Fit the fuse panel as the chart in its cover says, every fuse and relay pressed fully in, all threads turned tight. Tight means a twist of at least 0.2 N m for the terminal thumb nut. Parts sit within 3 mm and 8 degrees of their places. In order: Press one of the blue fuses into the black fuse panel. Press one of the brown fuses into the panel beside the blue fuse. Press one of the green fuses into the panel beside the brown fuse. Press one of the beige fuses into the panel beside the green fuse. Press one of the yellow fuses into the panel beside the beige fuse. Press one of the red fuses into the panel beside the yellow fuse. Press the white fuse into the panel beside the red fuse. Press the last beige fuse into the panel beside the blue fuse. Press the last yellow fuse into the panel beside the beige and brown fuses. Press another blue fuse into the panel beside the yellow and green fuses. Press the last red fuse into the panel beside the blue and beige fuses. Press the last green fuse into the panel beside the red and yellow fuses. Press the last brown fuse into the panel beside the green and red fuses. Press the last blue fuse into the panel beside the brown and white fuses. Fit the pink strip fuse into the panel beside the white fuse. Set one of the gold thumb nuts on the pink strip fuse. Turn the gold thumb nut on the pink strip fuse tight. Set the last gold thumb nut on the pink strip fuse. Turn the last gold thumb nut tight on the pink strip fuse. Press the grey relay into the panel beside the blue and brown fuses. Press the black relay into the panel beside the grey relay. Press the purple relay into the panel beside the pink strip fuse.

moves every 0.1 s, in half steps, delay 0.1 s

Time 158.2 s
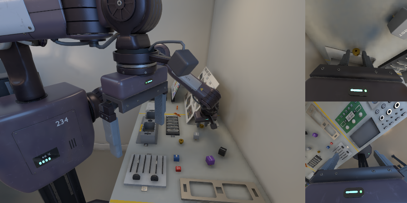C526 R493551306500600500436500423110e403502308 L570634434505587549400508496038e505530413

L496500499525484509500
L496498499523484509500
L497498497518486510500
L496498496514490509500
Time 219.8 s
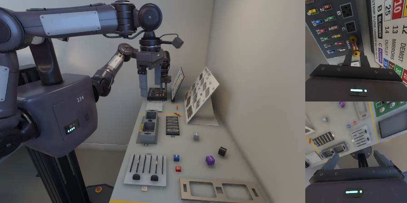C526 R498551370500600500462500407110e412502344 L520619535500600500592500462024e454536498

L496508499
L496504499
L496504499
L497508497
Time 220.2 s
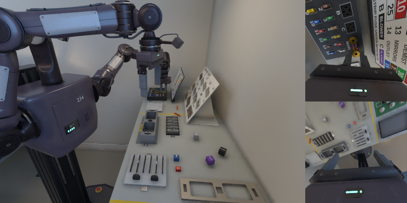C526 R498551370500600500463500407110e412502344 L520621535500600500592500462024e454537499

L497512497
L496514499
L496508499
hold
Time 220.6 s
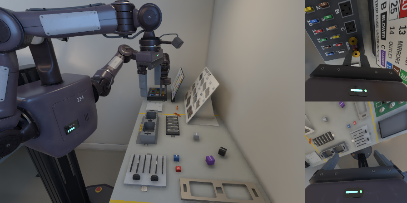C526 R498551370500600500463500407110e412502344 L520623535500600500592500462024e454538500

hold
L497504500500534500500
L497504500500570500500e510482484
L497504500501592499500
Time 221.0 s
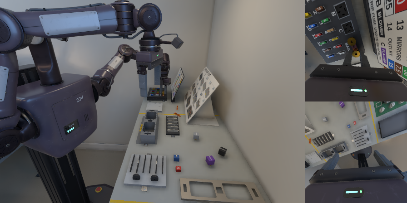C526 R498551370500600500462500407110e412502344 L520623535500600500584500446024e454537499

L499504499500602500500
L499504499500608500500
L499504499500610500500
L499504499500610500500
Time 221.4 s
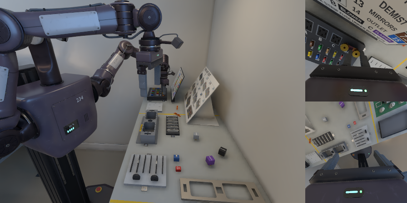C526 R498551370500600500463500407110e412502344 L520623535500600500524500403024e456532495

L499504499501610499500e514476475
L499504499501610499500
L499504499500610500500
L499504499500610500500
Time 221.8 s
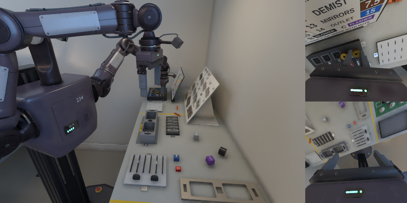C526 R498551370500600500463500407110e412502344 L520623535500600500445500416024e458527490

L499502499500610500500
L499502499500610500500
L497502497501610499500
L497502497501610499500
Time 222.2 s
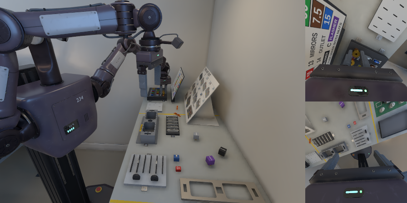C526 R498551370500600500462500407110e412502344 L520623535500600500402500483024e461523485

L497502497500610500500
L497502497500610500500e528500475
L497502497500610500500
L496502499500610500500
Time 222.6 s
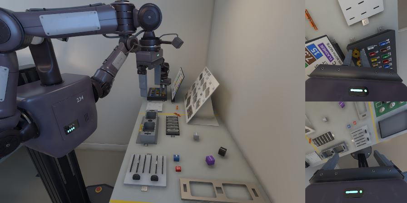C526 R498551370500600500462500407110e412502344 L520623535500600500420500560024e465522480

L496502499500610500500
L496502499500610500500
L496502499500610500500
L497502500500608500500
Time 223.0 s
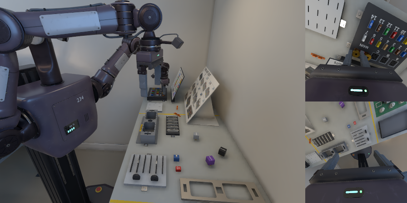C526 R498551370500600500462500407110e412502344 L520623535500600500490500599024e470522475

L497502500500608500500
L497502500500610500500
L497502500500608500500
L497502500500598500500
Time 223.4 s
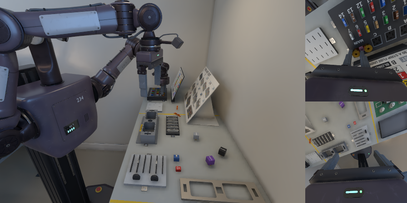C526 R498551370500600500462500407110e412502344 L520623535500600500572500569024e476525472

L497502500500582500500e527526490
L497502500500550500500
hold
hold
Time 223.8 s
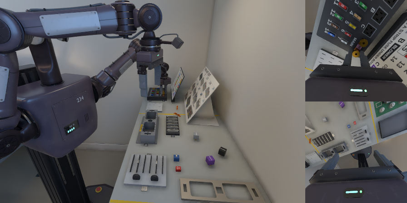C526 R498551370500600500462500407110e412502344 L520623535500600500593500536024e479528470

L497502500500534500500
L497502500500570500500
L497502500500590500500
L497502500501600499500
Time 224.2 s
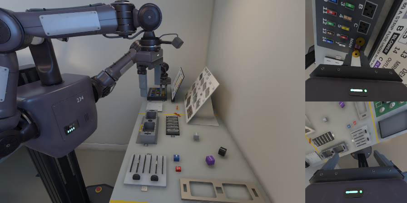C526 R498551370500600500462500407110e412502344 L520623535500600500600500503024e481530470

L497502500501606499500
L497502500500606500500
L497502500500596500500e514524500
L497502500501580499500
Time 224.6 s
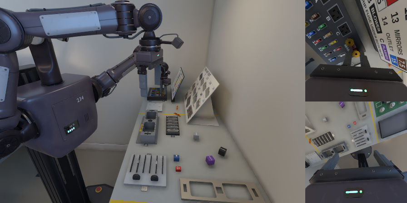C526 R498551370500600500462500407110e412502344 L520623535500600500574500433024e485535469

L499502499500548500500
L499502499500518500500
hold
hold
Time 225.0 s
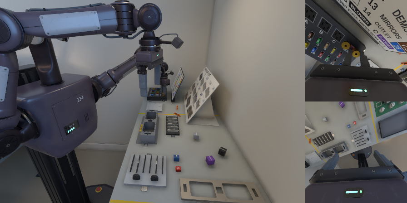C526 R498551370500600500463500407110e412502344 L520623535500600500551500414024e486537468

L497500500
L497498500501500501510
L497496500503500500506
hold
hold
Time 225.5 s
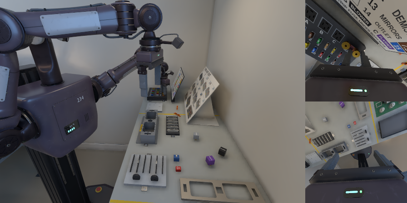C526 R498551370500600500462500407110e412502344 L520623535500600500551500414033e487537468

L497498497500496500500
L497498497500468500500
L497498500500436500500
L497498500500416500500
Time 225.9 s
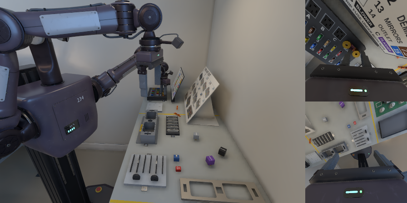C526 R498551370500600500462500407110e412502344 L520623535500600501565501424030e486536468

L496498499500404500500
L497498497500398500500
L497498497500398500500
L497498497501398499500
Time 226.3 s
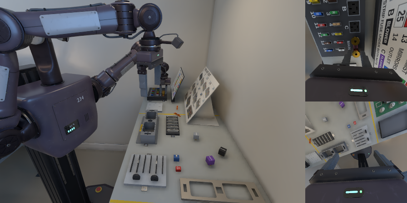C526 R498551370500600500462500407110e412502344 L520623535499600500599501487030e482531469

L496498499501398499500
L499496499500398500500
L497498500500398500500
L497498500501400499500
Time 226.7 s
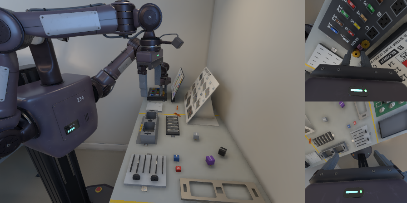C526 R498551370500600500462500407110e412502344 L520623535499600500580501560030e477526471

L497498497501400499500
L497496497500398500500
L497498500500398500500
L497498500500398500500
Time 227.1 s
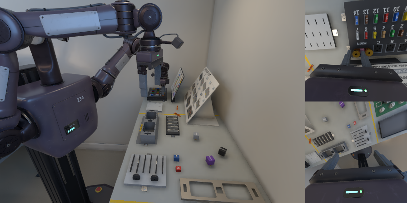C526 R498551370500600500462500407110e412502344 L520623535500600500515500599030e471523474

L499498499500398500500
L499498499500400500500
L497496500503400500500
L496496499503398500500
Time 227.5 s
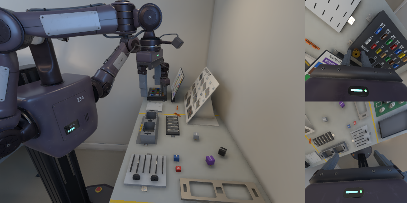C526 R498551370500600500462500407110e412502344 L520623535500600500434500575030e465521479

L497498497500398500500
L499498499500398500500
L497498500500398500500
L497498500500400500500
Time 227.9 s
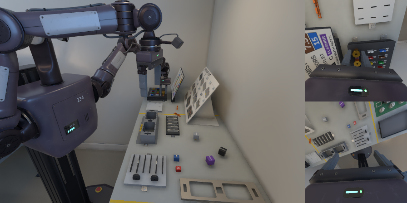C526 R498551370500600500462500407110e412502344 L520623535500600500401500517030e462522483

L497498500500400500500e493514518
L496498499500398500500
L496498499500400500500
L499498499500410500500
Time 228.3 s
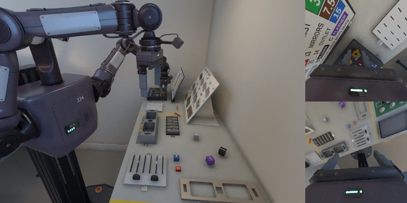C526 R498551370500600500463500407110e412502344 L520623535500600500418500443030e459524487

L499498499500424500470
L497498500501456501500
L496498499500486500500
hold
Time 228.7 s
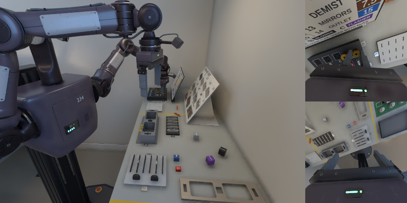C526 R498551370500600500462500407110e412502344 L520623535500600500451500413024e457528491

L499496499500506500500
L497496500500534500500
L499496499501566499500
L497496500501590499500
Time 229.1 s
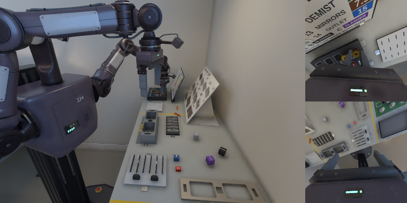C526 R498551370500600500462500407110e412502344 L520623535500600500437500423024e457527491

L497496500500602500500
L497496500500606500500e523486472
L497496500501608499500
L497496500501608499500
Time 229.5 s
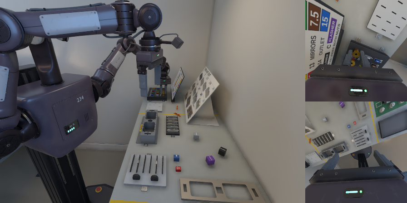C526 R498551370500600500462500407110e412502344 L520623535500600499401500489024e460524486

L497496500500606500500
L497496500500606500500
L497496500501608499500
L497496500501608499500
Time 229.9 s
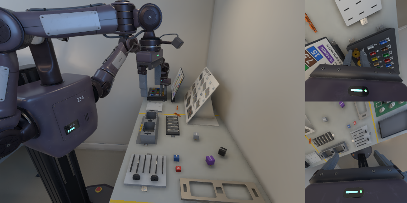C526 R498551370500600500462500407110e412502344 L520623535500600500424500564024e464522481

L497496500500606500500
L497496500500606500500
L497496500500608500500
L497496500500606500500
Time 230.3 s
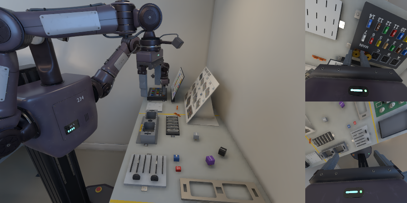C526 R498551370500600500462500407110e412502344 L520623535500600500505500600024e470522475

L497496500500606500500
L497496500500608500500e531520486
L497496500500606500500
L497496500500606500500
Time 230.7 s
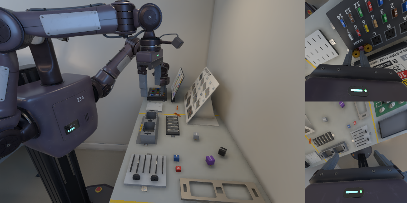C526 R498551370500600500462500407110e412502344 L520623535500600500569500572024e474524473

L497496500500608500500
L497496500500608500500
L497496500500606500500
L497496500500606500500
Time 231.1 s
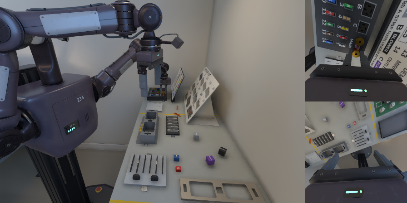C526 R498551370500600500462500407110e412502344 L520624535500600500600500499024e479528470

L497496500500606500500
L497496500500606500500
L497496500500606500500
L497496500500596500500
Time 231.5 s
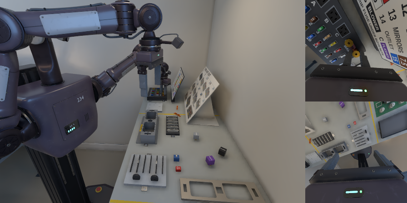C526 R498551370500600500462500407110e411502344 L520624535500600500569500427024e484533469

L497496500500580500500
L497496500501548499500
hold
hold
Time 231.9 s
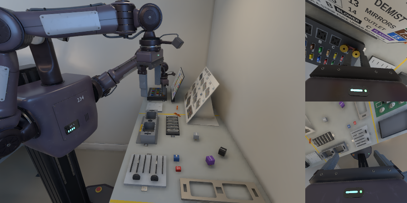C526 R498551370500600500462500407110e411502344 L520624535500600500527500404024e487538468

hold
L497494500500500500510
L497494500500500500506
hold
hold
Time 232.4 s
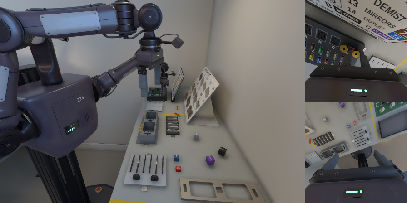C526 R498551370500600500462500407110e411502344 L520624535500600500527500404024e487538468

hold
L497498497
L497500497500482500500
L497500497500450500500
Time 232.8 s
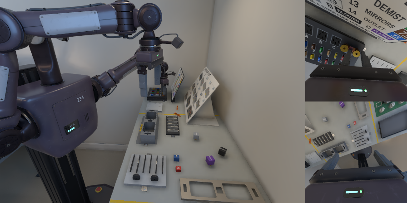C526 R498551370500600500463500407110e412502344 L520623535500600500527500404030e487537468

L496498499501422499500
L496496499501406499500
L497498497500398500500
L499498499500396500500
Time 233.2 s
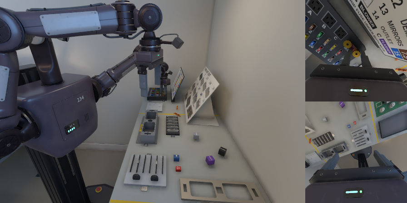C526 R498551370500600500463500407110e412502344 L520623535500600501572500430030e484533468

L497498500500396500500
L496498499500396500500
L496498499500396500500
L499496499500396500500
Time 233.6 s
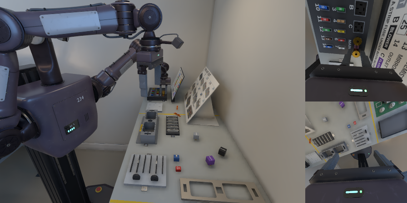C526 R498551370500600500462500407110e412502344 L520623535500600500600500502030e479528470

L499498499500396500500
L496498499501396499500
L496498499501396499500
L499496499500396500500
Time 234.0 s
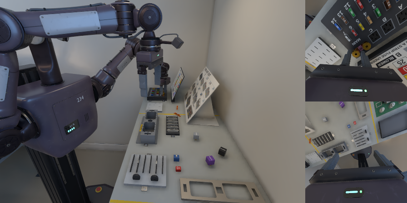C526 R498551370500600500462500407110e412502344 L520623535500600500568500573030e473524473

L499498499500396500500
L499498499500396500500
L496498499500396500500
L496496499501396501500
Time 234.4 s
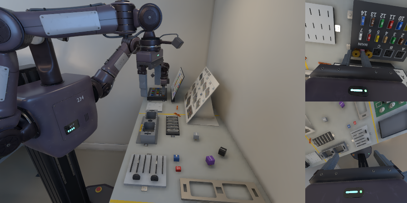C526 R498551370500600500462500407110e412502344 L520623535500600499486501599030e467521478

L499496499501396501500
L499498499501396499500
L497498500501396499500
L497498500500396500500e491510517
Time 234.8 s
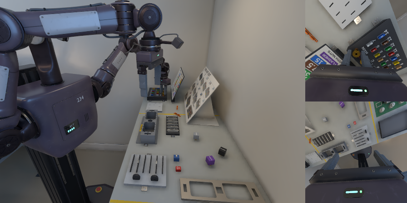C526 R498551370500600500462500407110e412502344 L520623535500600500420500559030e462522482

L497498500500396500500
L497496500500396500500
L499496499500396500500
L496498499500396500500
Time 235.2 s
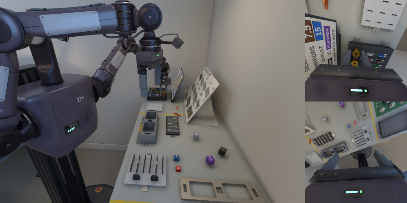C526 R498551370500600500462500407110e412502344 L520623535501600500400501494030e460523485

L496498499500396500500
L497498500500396500500
L499498499500402500500
L497498497500414500500
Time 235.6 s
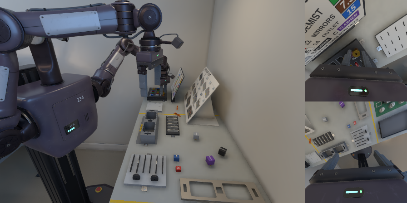C526 R498551370500600500463500407110e412502344 L520623535501600500435501424030e457527491

L496498499500438500470
L496498499500472500500
hold
L497498497500500500500
